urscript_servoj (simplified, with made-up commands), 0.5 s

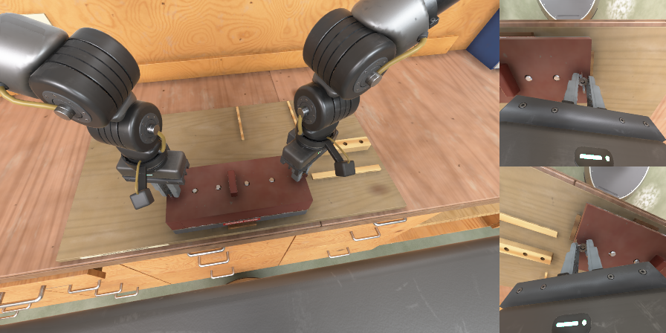R joints 121 20 -124 138 -55 4 168, 372 -170 119, 1 0 -100, -54 84 -1, 16. L joints 110 17 -107 134 -68 6 -168, 372 124 119, 0 0 -100, 23 97 0, 16. Torso joints 801. Base. Head -9 57. Camera 119 -11 563, 54 -9 -84, -16 -99 0
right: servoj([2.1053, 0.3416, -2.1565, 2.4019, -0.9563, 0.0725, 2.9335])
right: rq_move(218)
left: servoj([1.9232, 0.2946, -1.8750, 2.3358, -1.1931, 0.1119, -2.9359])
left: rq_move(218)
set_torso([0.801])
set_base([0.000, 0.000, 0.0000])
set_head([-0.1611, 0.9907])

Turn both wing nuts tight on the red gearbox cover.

right: rq_move(130)
left: rq_move(130)
set_base([0.000, 0.000, -0.0002])
